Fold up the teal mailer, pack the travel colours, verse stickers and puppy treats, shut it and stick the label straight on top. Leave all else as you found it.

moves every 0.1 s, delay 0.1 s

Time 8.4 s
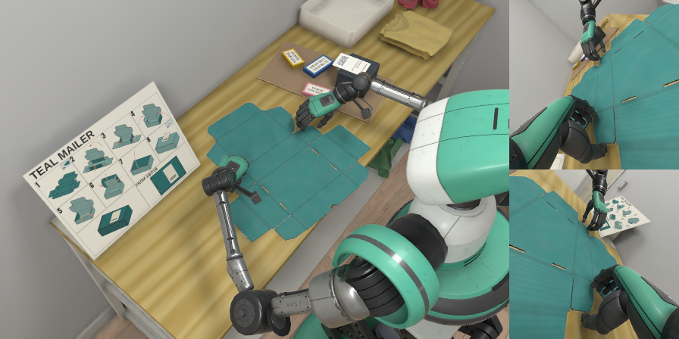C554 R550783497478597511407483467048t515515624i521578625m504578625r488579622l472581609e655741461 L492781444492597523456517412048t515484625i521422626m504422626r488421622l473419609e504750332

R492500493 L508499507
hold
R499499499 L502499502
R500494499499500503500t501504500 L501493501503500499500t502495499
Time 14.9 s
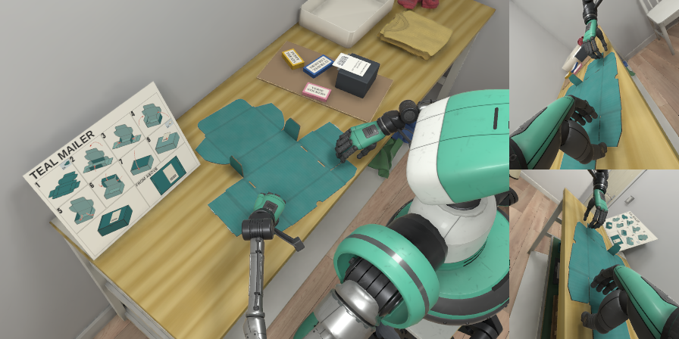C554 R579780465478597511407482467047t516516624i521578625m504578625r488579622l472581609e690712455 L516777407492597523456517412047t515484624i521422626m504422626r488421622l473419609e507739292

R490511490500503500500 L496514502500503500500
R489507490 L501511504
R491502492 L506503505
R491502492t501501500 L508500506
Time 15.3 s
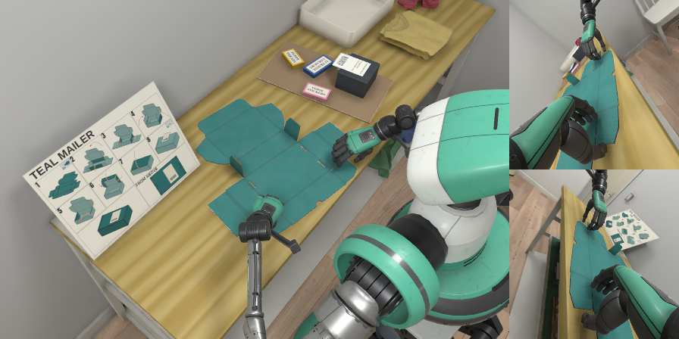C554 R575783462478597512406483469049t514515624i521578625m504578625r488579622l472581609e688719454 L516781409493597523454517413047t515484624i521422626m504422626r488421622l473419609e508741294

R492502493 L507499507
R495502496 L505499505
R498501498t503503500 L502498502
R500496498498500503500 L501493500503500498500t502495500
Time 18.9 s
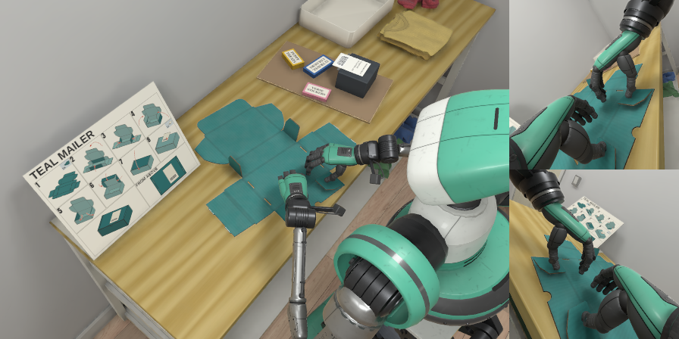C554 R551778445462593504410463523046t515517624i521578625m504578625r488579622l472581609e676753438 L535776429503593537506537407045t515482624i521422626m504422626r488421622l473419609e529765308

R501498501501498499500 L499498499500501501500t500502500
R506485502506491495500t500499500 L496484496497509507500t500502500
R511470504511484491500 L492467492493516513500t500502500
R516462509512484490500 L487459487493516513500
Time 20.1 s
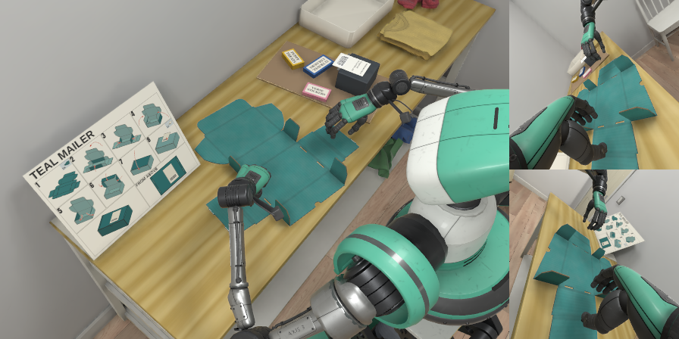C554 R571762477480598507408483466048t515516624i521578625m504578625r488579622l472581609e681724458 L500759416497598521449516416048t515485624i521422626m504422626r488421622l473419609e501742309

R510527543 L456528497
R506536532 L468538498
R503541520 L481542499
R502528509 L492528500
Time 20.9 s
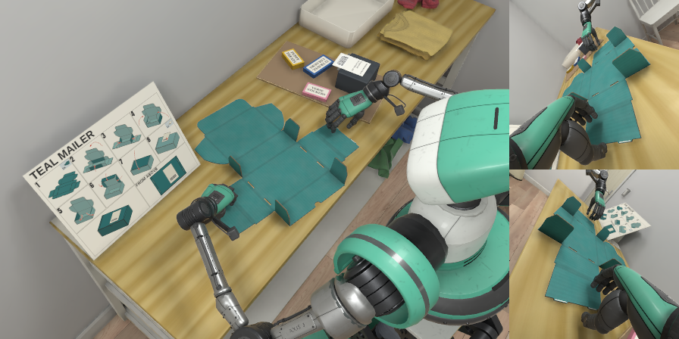C554 R575780495480598507408484464048t515516624i521578625m504578625r488579622l472581609e675733458 L483778415497598521447516417048t515485624i521422626m504422626r488421622l473419609e503746312

hold
R496506495 L500506501
R492512490 L501512503
R491510490 L504509505
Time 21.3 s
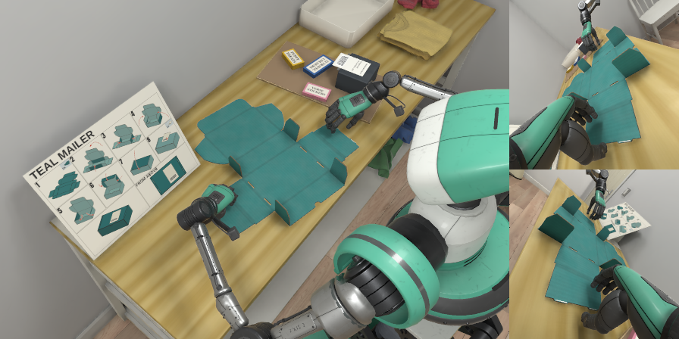C554 R574782493481598507408484464048t515516624i521578625m504578625r488579622l472581609e675734457 L483780416497598521447516417048t515485624i521422626m504422626r488421622l473419609e503747312

R491503492 L507502506
R491502492t501501500 L508500507
R492502493 L508500507
R495502495t502502500
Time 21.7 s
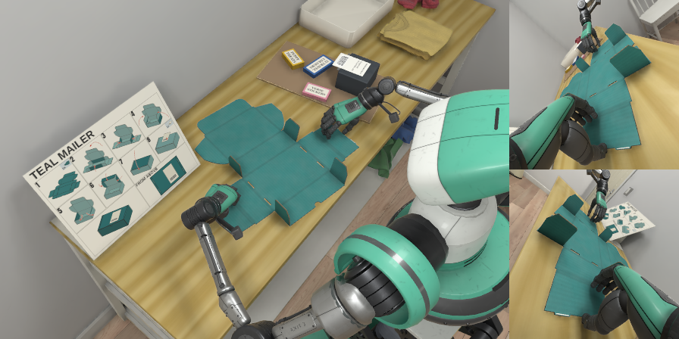C554 R570783490481598508408485464050t513513624i521578625m504578625r488579622l472581609e673735457 L485781418496598521447516417051t515488624i521422626m504422626r488421622l473419609e504748314

R498501498499499501500t503503500 L503499502t501495501
R499496499498499503500t504505500 L501494501502500498500t502493501
R499490499497500506500t505506500 L501488500505500497500t503492500
R499483497496500508500t504507500 L502483500507500496500t503490500
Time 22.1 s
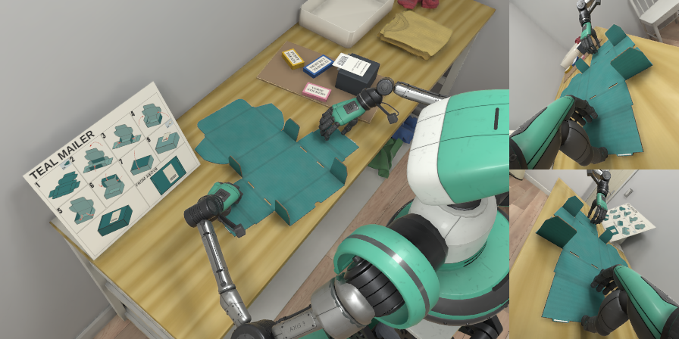C554 R570782489479597507409482463053t514511624i521578625m504578625r488579622l472581609e674735457 L486780419498597522447518417054t513491625i521422626m504422626r488421622l473419609e504748313

R499479496496500509500t504509500 L503480501508500495500t503489499
R497479495496500510500t504511500 L505479502509500494500t504487499
R495480494496500510500t504513500 L507480504509500494500t505486499
R493482493495500509500t505515499 L508483505509500494500t506484499
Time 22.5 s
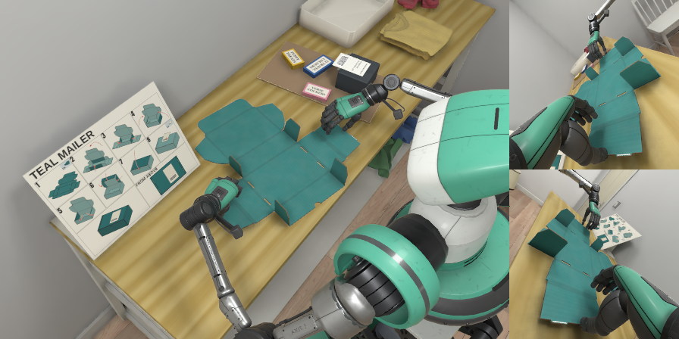C554 R569774488466594502412469465056t513507625i521578625m504578625r488579622l472581609e677735455 L487771419504594533449530420055t512492624i521422626m504422626r488421622l473419609e505748311

R493485493496500508500t505517499 L508485505507500494500t506483499
R500492500499500502500t505519499 L499492500501500498500t506483499
R508502508502500494500t505518499 L490502495495500503500t506484498
R511513513503500490500t502506499 L485514491491500505500t502496500
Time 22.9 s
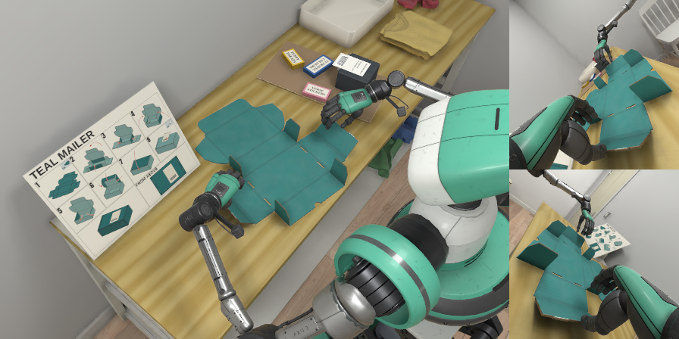C554 R568769488462592500413464465042t517522624i521578625m504578625r488579622l472581609e677734456 L488767420507593537450536421040t517477624i521422626m504422626r488421622l473419609e504748311

R512522512504500490500t498493500 L485522490490500506500t498507501
R510529509504500490500t497490501 L490529492490500506500t497510501
R506529505504500490500 L494528495491500506500
R502518503503500493500 L498518498495500504500
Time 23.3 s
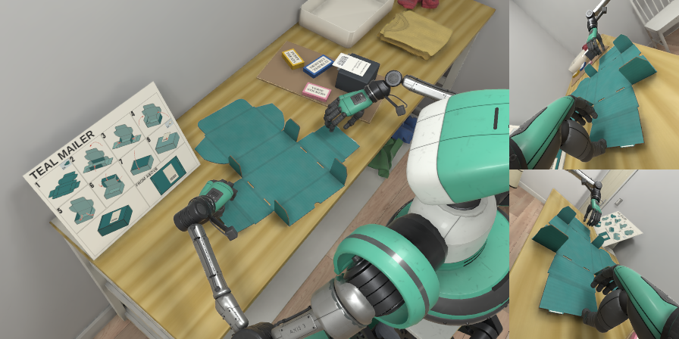C554 R573780492477597505409480464046t516517624i521578625m504578625r488579622l472581609e675734457 L482777416499597523447519417045t516482624i521422626m504422626r488421622l473419609e503746312

Lt499502500
hold
L500499499
R500500499 L500500500
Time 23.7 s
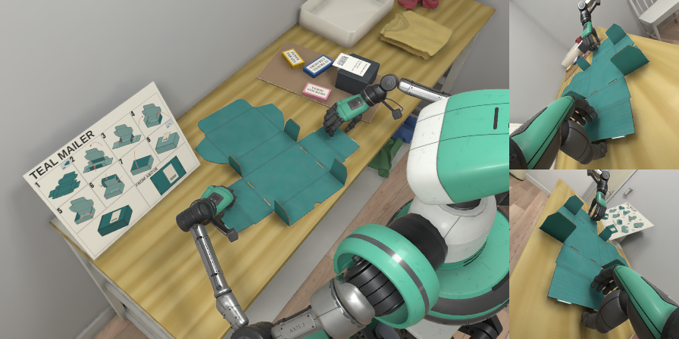C554 R574783493481598507408485463048t516516625i521578625m504578625r488579622l472581609e674734457 L482780415496598521447516417048t515485624i521422626m504422626r488421622l473419609e503746312

R496504495500501500500 L504504506
R492506491 L508506510500501500500
R492499491 L508498509
R492492492 L507489507
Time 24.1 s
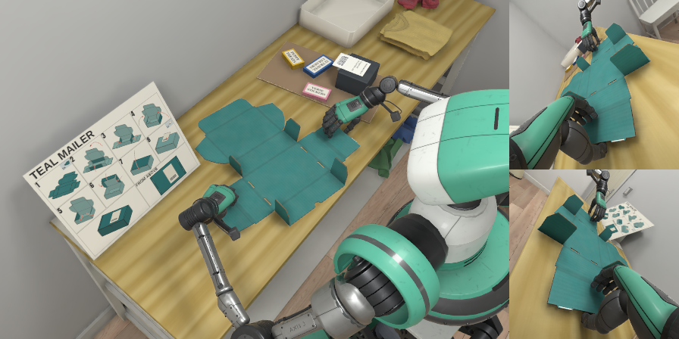C554 R572783491481598508408485464051t513512624i521578625m504578625r488579622l472581609e674735457 L484781418496598521446516417050t515487624i521422626m504422626r488421622l473419609e503747314

R488484490499500502500t502505500e499496503 L511483510501500499500t501497500
R485479486498500504500t503508500 L516479512502500498500t502494500
R484472485497500506500t503510499 L518471513505500497500t502493500
R482465483497500508500t504512499 L519465514508500495500t502492500
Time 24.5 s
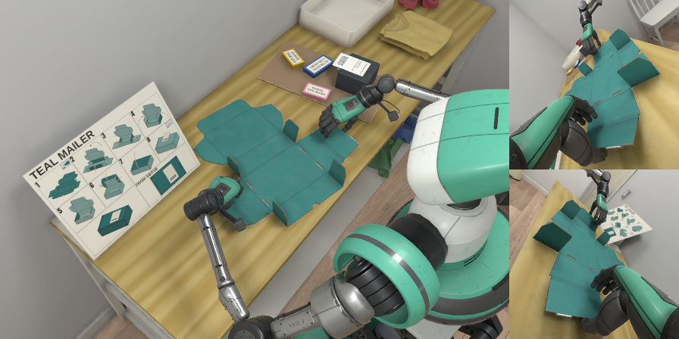C554 R567776487478597506408482464054t513509624i521578625m504578625r488579622l472581609e673734458 L489774422498597523446518417052t514489624i521422626m504422626r488421622l473419609e503747316

R481464483496500510500t503509499 L520465515509500494500t502492500
R479468481496500510500t503506500 L522468517509500494500t502493500
R477474479496500511500 L525473520510500493500
R475479478496500511500 L527479521510500493500t502495500
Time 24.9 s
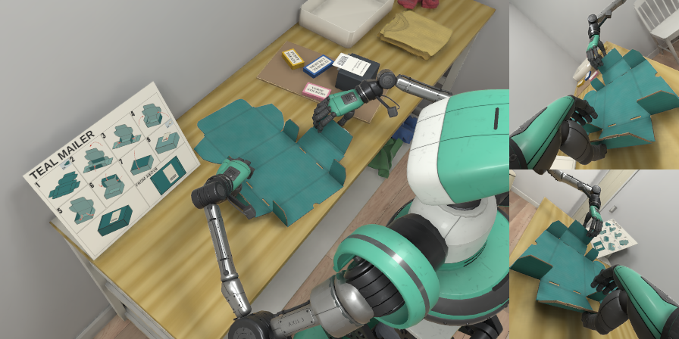C554 R558761479465593502412467466046t515517624i521578625m504578625r488579622l472581609e671735458 L498759429506593535448533421047t515484624i521422626m504422626r488421622l473419609e503749320

R475486478495500510500 L527486520509500494500t502496500
R477491480496500509500t501501500 L524492518508500495500
R486496488498500506500 L514496512505500497500t501499500
R498498499500500501500t501499501 L502499502501500500500
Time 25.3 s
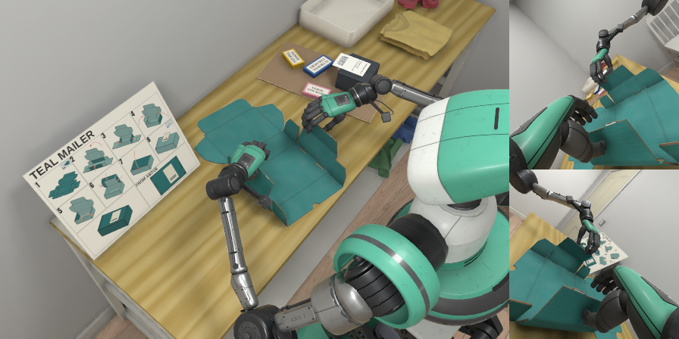C554 R547756470452588496417453468044t516519624i521578625m504578625r488579622l472581609e668740457 L509753437513588546452546426044t516481624i521422626m504422626r488421622l473419609e507752323

R516500514503500491500t501498501 L483499487492500505500t500501500
R531500527507500482500t500498501 L468498475485500510500t499502500
R532496528508500480500t500498500 L466495475482500511500t499502500
R525493522507500481500 L473493480483500510500t499502500
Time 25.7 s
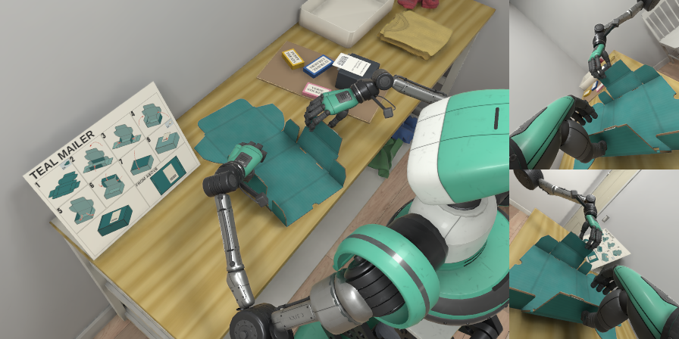C554 R556756478467594502411470466047t516517625i521578625m504578625r488579622l472581609e670732461 L500753431504594533448531420046t516483624i521422626m504422626r488421622l473419609e500745322

R514495513505501488500t499499499 L484494489489500507500
R505498505
R501500500500500499500 Lt500501500
hold
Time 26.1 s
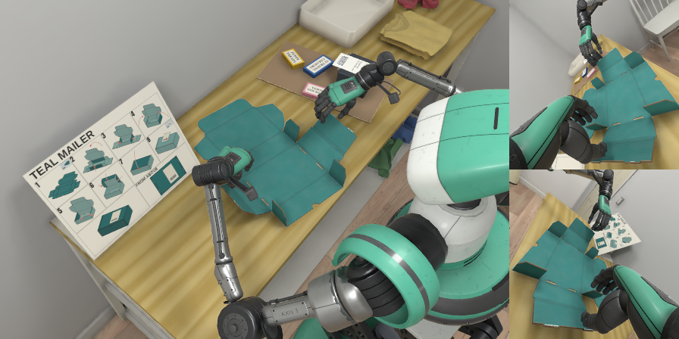C554 R562754482480598508408484465048t516516624i521578625m504578625r488579622l472581609e669730463 L494752426497598521446516417047t515484624i521422626m504422626r488421622l473419609e497741323

hold
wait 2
R500500499 L501500500
R499500499 L501501500
hold
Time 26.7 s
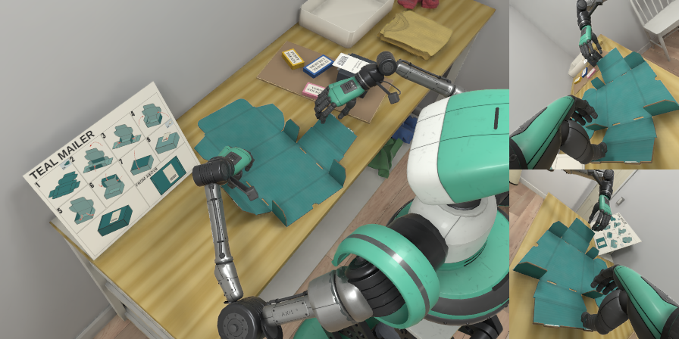C554 R561754482481598507408484465048t515515624i521578625m504578625r488579622l472581609e668730463 L494752426497598521446516417048t515484624i521422626m504422626r488421622l473419609e497741323

R500500500
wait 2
Rt504502501i500504500m500501500
Rt528515499i501516499m500513502r500504500
Rt548538487i503545489m500539500r499517500l497509498
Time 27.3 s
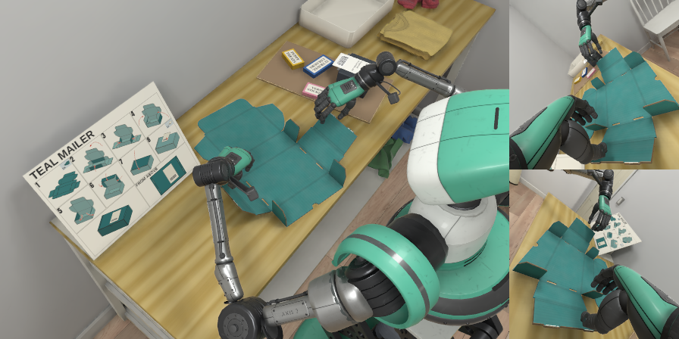C554 R561754482481598507408484465049t525519625i521584625m504582626r488580622l472581609e668730463 L494752426497598521446516417048t515484624i521422626m504422626r488421622l473419609e497741323

Rt547558469i505553478m500558488r497540495l494518495
Rt520566457i504542476m500555477r496553482l490533484
Rt492552463m500533479r497539481l492528483
Rt484529480i501508491m500514488r498519486l495520483
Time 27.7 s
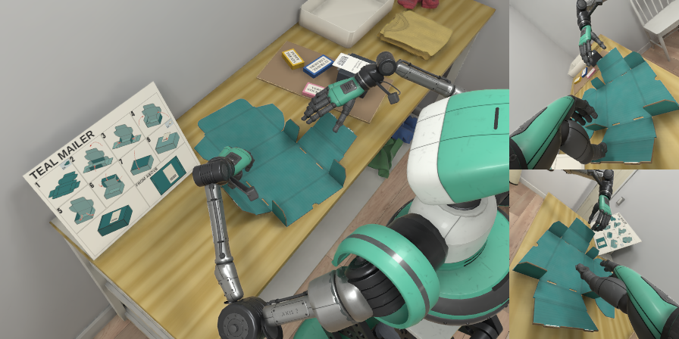C554 R561754482481598507408484465038t569591583i526640601m504648608r484634608l463613595e668730463 L494752426497598521446516417048t515484624i521422626m504422626r488421622l473419609e497741323

Rt491510493i500500499m500503496
Rt498501500i499483510m501491507r500498502l499503496
Rt502498502i498460512m501467516r501480511l501492506
Rt501497503i498450504m501446510r503457511l504473512
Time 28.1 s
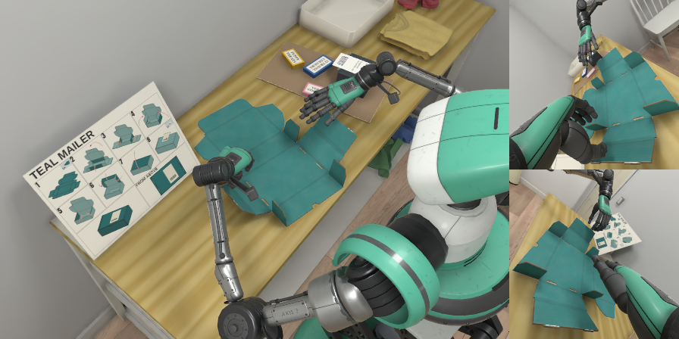C554 R561754482481598507408484465013t559601577i525620612m505637614r483632608l461619588e668730463 L494752426497598521446516417048t515484624i521422626m504422626r488421622l473419609e497741323

Rt502498501i498461494m500452499r503449500l506460507
Rt502498501i499482494m500471494r502463491l505460497
Rt504497501i500493496
Rm500494497l501490496
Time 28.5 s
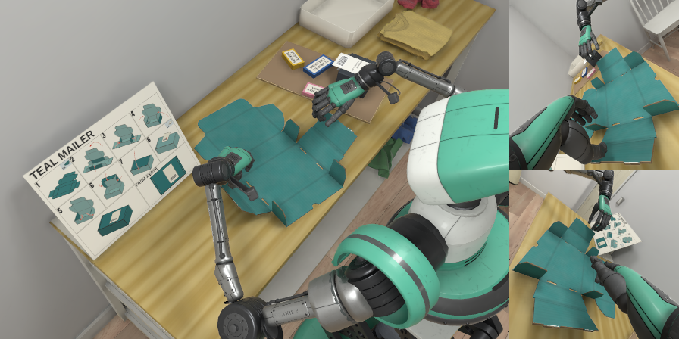C554 R561754482481598507408484465000t562598579i523582606m505588614r487580606l467572593e668730463 L494752426497598521446516417048t515484624i521422626m504422626r488421622l473419609e497741323

hold
Rt508496495i500499499l501499499
Rt506497493
Rt519491493
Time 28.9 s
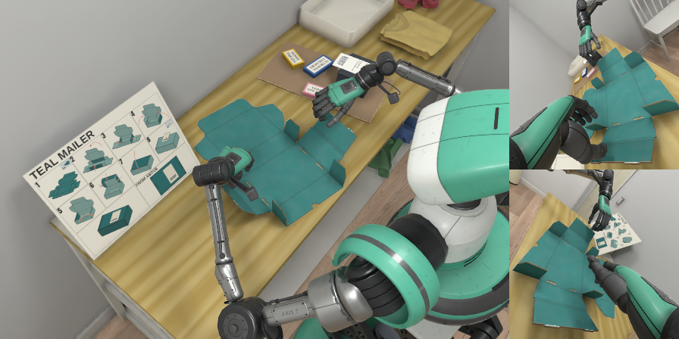C554 R561754482481598507408484465000t568595575i523580605m505584611r487579606l469569591e668730463 L494752426497598521446516417048t515484624i521422626m504422626r488421622l473419609e497741323

Rt533476490
Rt532475490
Rt527471487
Rt520469486
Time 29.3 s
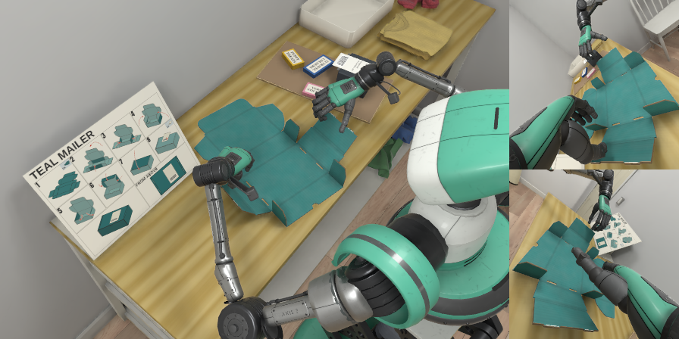C554 R561754482481598507408484465000t604568564i523580605m505584611r487579606l469569591e668730463 L494752426497598521446516417048t515484624i521422626m504422626r488421622l473419609e497741323

Rt515470486
Rt511469486
Rt507468485
Rt503467484
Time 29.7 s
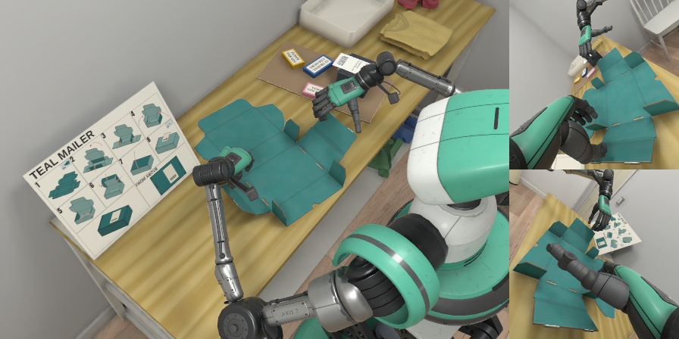C554 R561754482481598507408484465039t622529546i523580605m505584611r487579606l469569591e668730463 L494752426497598521446516417048t515484624i521422626m504422626r488421622l473419609e497741323

Rt500472486
hold
R492501490500497497500 L508499497500502502500t500495500i500505500m500505500r500505500l500505500
R478503473501493491500 L522499491501506507500
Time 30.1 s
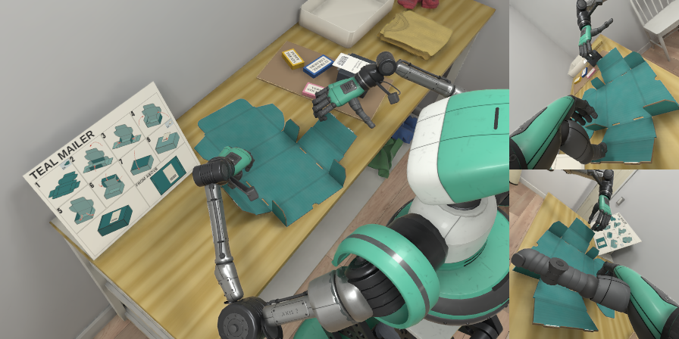C554 R560755480482598507408486463066t622502532i523580605m505584611r487579606l468569591e667730463 L495752426496598521445515418045t515484624i521423626m504423626r488422622l473420609e497741323

R468504461501491486500t500499499 L532499486502509510500t500495500i500505500m500505500r500505500l500505500
R465504457501490485500e445504511 L535499484503510510500t500497500m500501500l500503500
R466508458501490486500 L535499484503510510500t500490498i500506499m500503499
R468514461501491487500 L536499485502510510500t500499500i500502500m500501500
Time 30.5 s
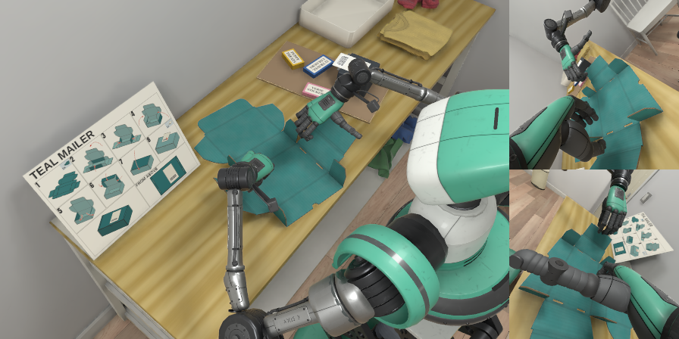C554 R546757463502600507414505450067t622501531i523580605m505584611r487579606l468569591e644733467 L509751420484595526432509427033t515477624i521429625m504428625r488427622l473425609e498741316

R475526470500493490500 L535502486502510510500i500499500
R487541484500496495500 L532509486502509510500
R496551495500499499500 L525519489501507507500
R500554500 L513528495500504503500
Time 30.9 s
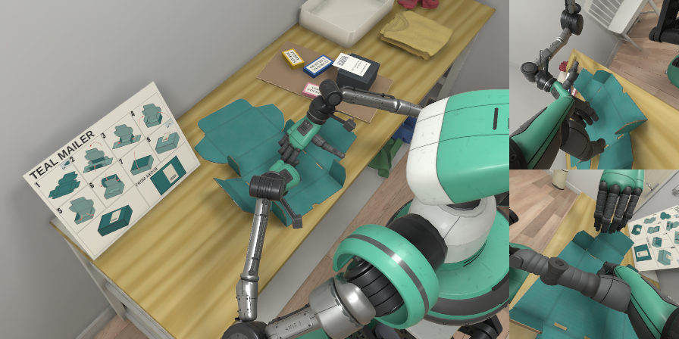C554 R540774454512599508418514444067t622501531i523580605m505584611r487579606l468569591e634738464 L522755414474591531423500436034t515478624i521428625m504428625r488427622l473426609e500741310

R500542500 L504526498
R500520500 L500514499500500500500
hold
hold
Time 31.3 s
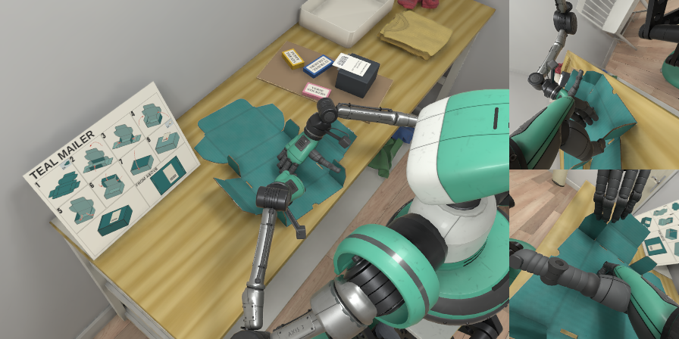C554 R540785454512599508418514445067t622501531i523580605m505584611r487579606l468569591e635742462 L523762414474591532422500437035t515478624i521428625m504428625r488427622l473426609e502742307

hold
hold
hold
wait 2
R499503500 L497505498500501500500
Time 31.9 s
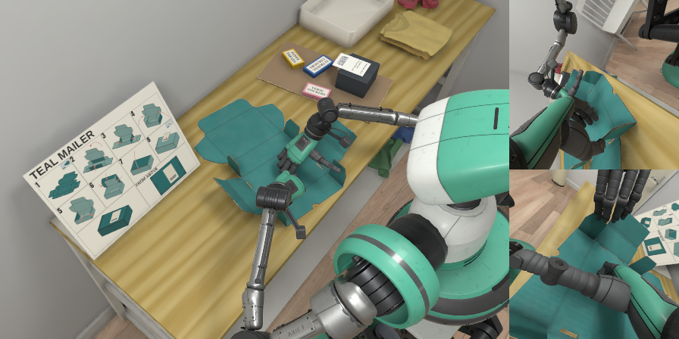C554 R540785454511599508418514445067t622501531i523580605m505584611r487579606l468569591e636742462 L523762414474591532422500437035t515478624i521428625m504428625r488427622l473426609e502742307

R498507499500501500500 L494510497500502500500
R497509498 L495515497500502500500
R497509498500501500500 L498517499
R498511499 L500518500
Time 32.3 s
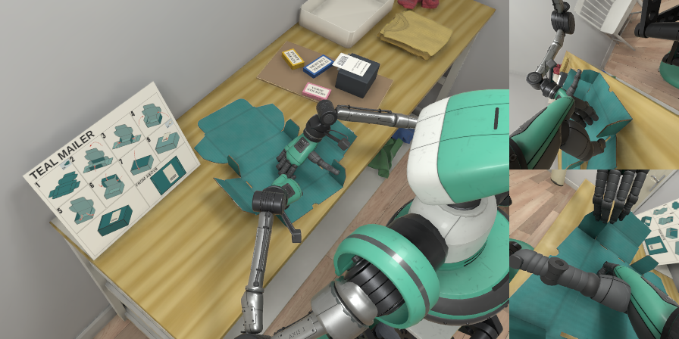C554 R539787453511599507417513445065t622501531i523580605m505582609r487579606l468569591e635743461 L521767413475591532421500439035t515478624i521428625m504428625r488427622l473426609e503742304

R499512500500501499500 L500517500
R500512500 L500511500
hold
hold
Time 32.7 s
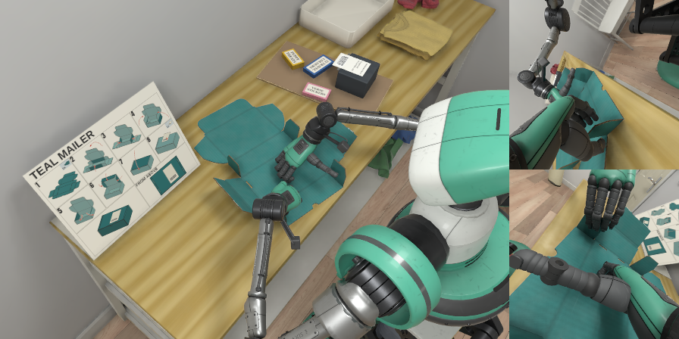C554 R538788453509599507417511446064t622501531i523580605m505578607r487579606l468569591e635743460 L522773412475591532421500439035t515478624i521428625m504428625r488427622l473426609e504743303

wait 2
R501510501
L498500502
hold
L498501502
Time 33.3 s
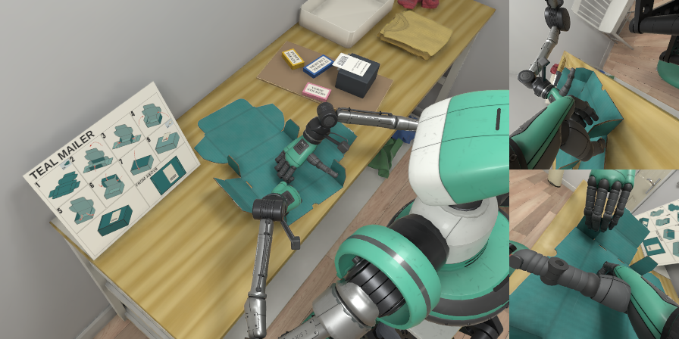C554 R538788453508599507417510446063t622501531i523580605m505578607r487579606l468569591e635744460 L522772413475591532421500439035t515478624i521428625m504428625r488427622l473426609e504743303

hold
hold
Lt501492500i500507500
Lt502479499i501512499
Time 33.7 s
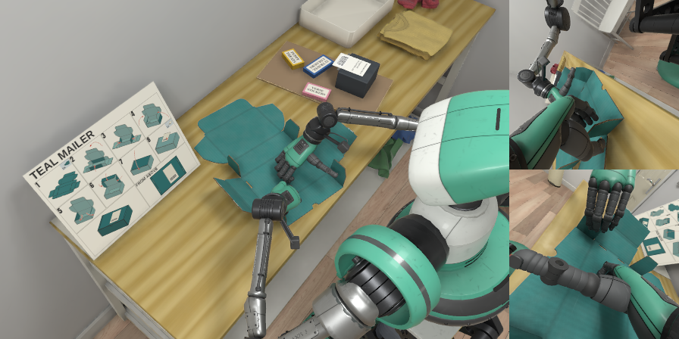C554 R538788453508599507417510446063t622501531i523580605m505578607r487579606l468569591e635744460 L522773413475591532421500439032t516476624i521430625m504428625r488427622l473426609e504743303

Lt502479498i501512498
Lt502484497i500513497
Lt501492498i499512497
Lt501494498i499511497
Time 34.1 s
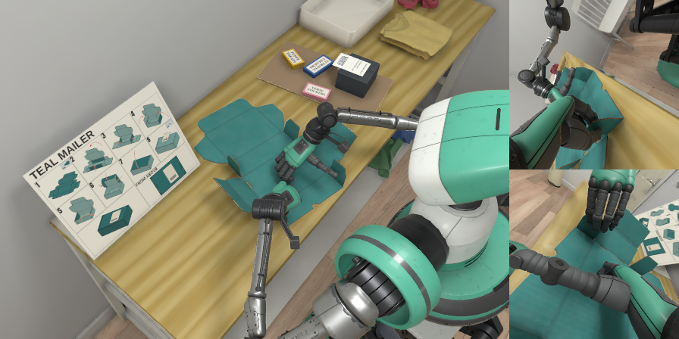C554 R538788453508599507417510446063t622501531i523580605m505578607r487579606l468569591e635744460 L522773413475591532421500439007t517458623i522443624m504428625r488427622l473426609e504743303

Lt500490497i499513495
Lt501486494i498515493
Lt501482492
Lt500481492
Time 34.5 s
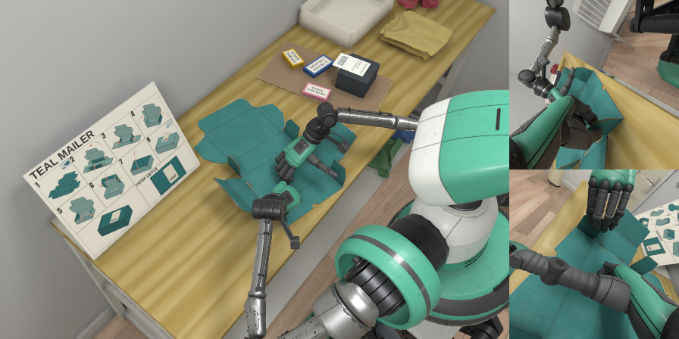C554 R538788453508599507417510446063t622501531i523580605m505578607r487579606l468569591e635744460 L522773413475591532421500439006t516457623i519445624m504428625r488427622l473426609e504743303

Lt501479490i501515493
hold
hold
hold
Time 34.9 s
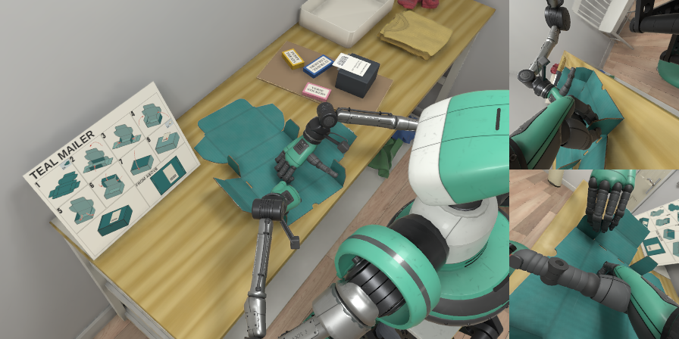C554 R538788453508599507417510446063t622501531i523580605m505578607r487579606l468569591e635744460 L521773413475591532421500439005t517456623i523444624m504428625r488427622l473426609e504743304

L494498506494500495500
L489495511487500490500
L486495516481500485500
L485496518478500482500
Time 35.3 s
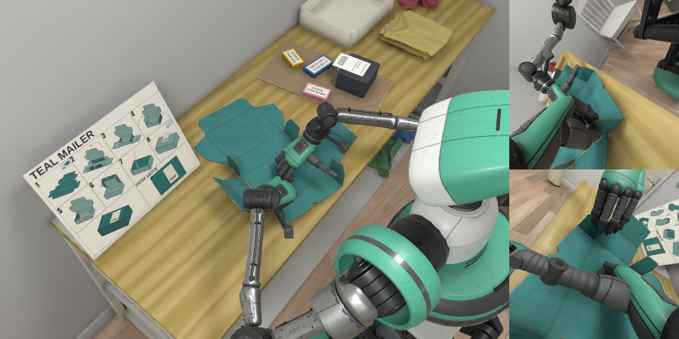C554 R537788453508599507416511446064t622501531i523580605m505579607r487579606l468569591e635744460 L519772416487598516421500438005t518456623i523444624m504428625r488427622l473426609e501745315

L486498519476500481500
L486500519476500481500
L486503518479500484500
L487506517484500487500
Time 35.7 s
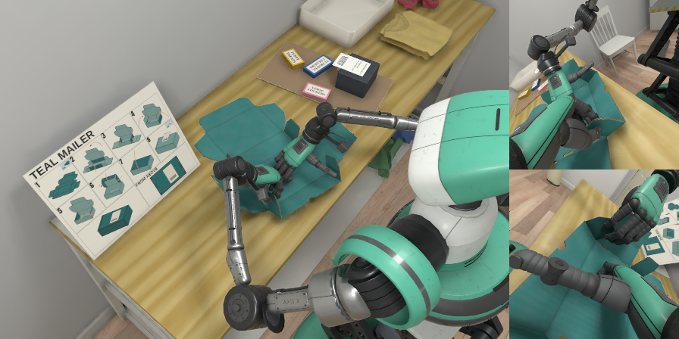C554 R537788453508599507416511447065t622501531i523580605m504580607r487579606l468569591e635743460 L514771422514598483421500439004t518455622i523444624m504428625r488427622l473426609e500744338

L489509515491500493500
L490512513498500499500
L490515510502500503500
L491517509503500503500
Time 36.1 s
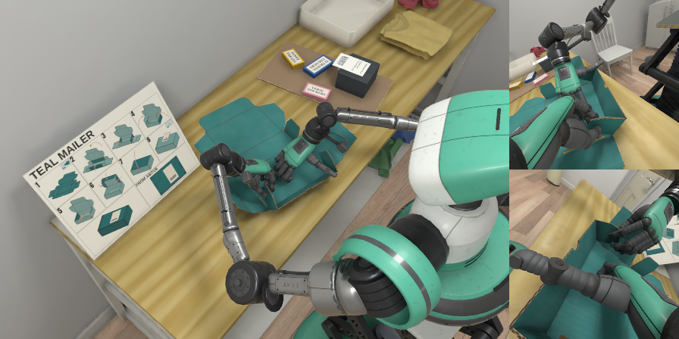C554 R537788453508599507416511447065t622501531i523580605m504580607r487579606l468569591e635743460 L510774427519596477421501438003t517454622i524443624m504428625r488427622l473426609e501742347

L493520507503500503500
L494521505502500503500
L496516502501501503500
hold
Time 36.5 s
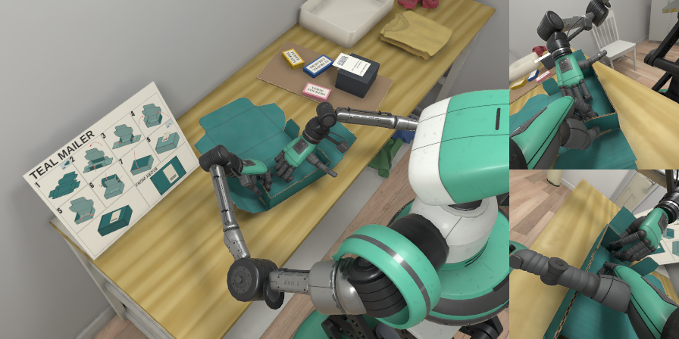C554 R537788453508599507416511446065t622501531i523580605m504580606r487579606l468569591e635743460 L508779430516597481421500438002t514453621i524443624m504428625r488427622l473426609e501743348

hold
hold
L499503496499500500500t500499500i498509497
L500496495498500499500t501500500i500501500
L502480495498501498500t500501500i500499500m500499500r500499500l500499500
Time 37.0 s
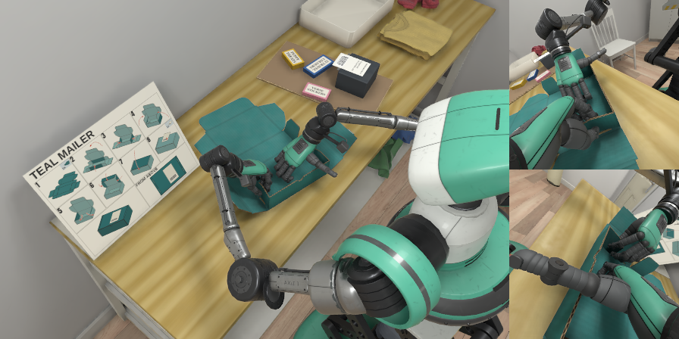C554 R537788453508599507416511446065t622501531i523580605m504580606r487579606l468569591e635744460 L508778430516597480421500438004t514454622i523443624m504428625r488427622l473426609e501743348

L504463496498501498500t500500499i500498500m500498500r500498500l500498500
L503453498498500499500t500501499i500498499m500497500r500497500l500497500
L500454502t500502500i500498500m500496500r500496500l500496500
L489468515501500501500t500516502i500490501m500492500r500492500l500494500
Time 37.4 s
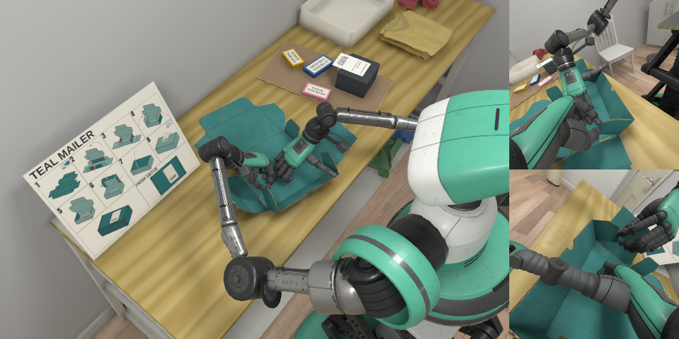C554 R537788453508599507416511446064t622501531i523580605m504580607r487579606l468569591e635743460 L510762428517596478421500438008t514456621i524440624m504426626r488425622l473423609e499738349

L477483528504500503500t500519503i499490501m500494500r500494500l500495500
L471493535506500504500t501516502i498492501m500498500r500498500
L470497537507500505500t501509501m500502500r500502500l500501500
L470499537507501506500t501505500m500504500r500504500l500503500
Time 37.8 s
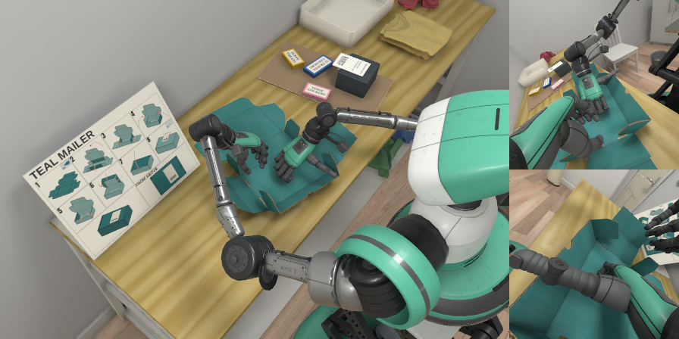C554 R537788453508599507416511446064t622501531i523580605m504580607r487579606l468569591e635743460 L500755440513598484421500438034t515474624i522430626m504420626r488419622l473418609e499729362

L471503535507500506500t500503500i499499500m500505500r500504500l500504500
L477517527506500505500m500505500r500504500l500504500
L484531518504500503500m500504500r500504500l500504500
L492533509m500503500r500504500l500504500
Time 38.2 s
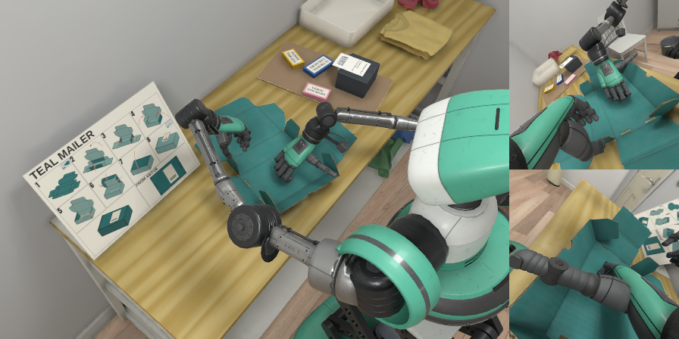C554 R537788453508599507416511446065t622501531i523580605m504580606r487579606l468569591e635743460 L489759453506599492421500439036t515478624i521428626m504426626r488424622l473423609e504721373

L497526503
L499522500l500501500
L499520500
L499513501
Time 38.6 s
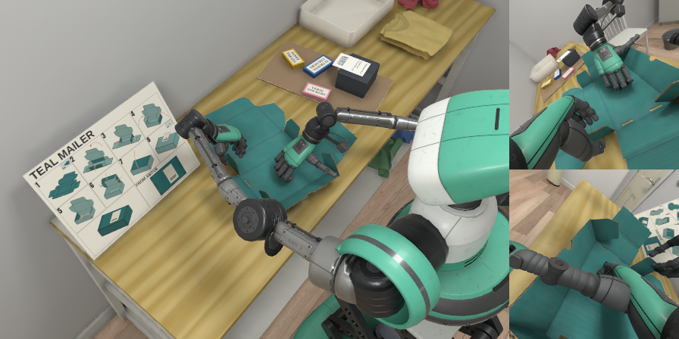C554 R537788453508599507416511446064t622501531i523580605m504580607r487579606l468569591e635743460 L488770454506600493421500439035t515478624i521428626m504428626r488427622l473426609e505723375

L500505501
hold
L499501500
hold
